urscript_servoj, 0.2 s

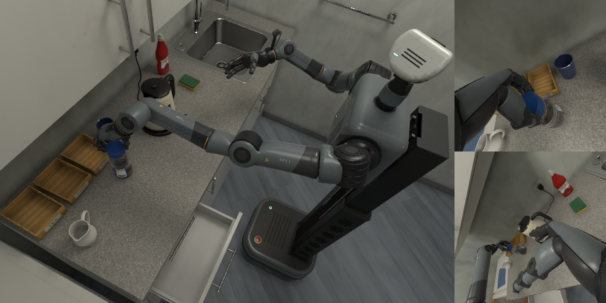R joints 9 43 -1 115 -99 51 -102, 539 -99 1239, 13 99 -8, 89 -15 -42, 96, tips 17 -13 122, 29 106 124, 6 107 125, -18 107 121. L joints 69 21 -7 26 13 -60 19, 813 340 1088, -2 1 -100, -96 -27 1, 54, tips 16 -12 124, 26 -79 124, 6 -86 124, -15 -79 121. Torso joints 787. Camera 301 746 1950, 14 -55 -82, -90 -41 12
servoj([0.1631, 0.7463, -0.0200, 2.0034, -1.7359, 0.8824, -1.7870]) # right
rq_move(0) # right
set_thumb([0.017, -0.013, 0.122]) # right
set_index([0.029, 0.106, 0.124]) # right
set_middle([0.006, 0.107, 0.125]) # right
set_ring([-0.018, 0.107, 0.121]) # right
servoj([1.2012, 0.3668, -0.1141, 0.4453, 0.2238, -1.0432, 0.3308]) # left
rq_move(112) # left
set_thumb([0.016, -0.012, 0.124]) # left
set_index([0.026, -0.079, 0.124]) # left
set_middle([0.006, -0.086, 0.124]) # left
set_ring([-0.015, -0.079, 0.121]) # left
set_torso([0.787])

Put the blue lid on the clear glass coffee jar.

servoj([0.1638, 0.7464, -0.0204, 2.0035, -1.7367, 0.8824, -1.7861]) # right
servoj([1.1943, 0.3650, -0.1145, 0.4444, 0.2228, -1.0356, 0.3324]) # left
rq_move(152) # left
set_thumb([0.020, -0.053, 0.112]) # left
set_index([0.025, -0.055, 0.119]) # left
set_middle([0.006, -0.071, 0.122]) # left
set_ring([-0.015, -0.073, 0.120]) # left
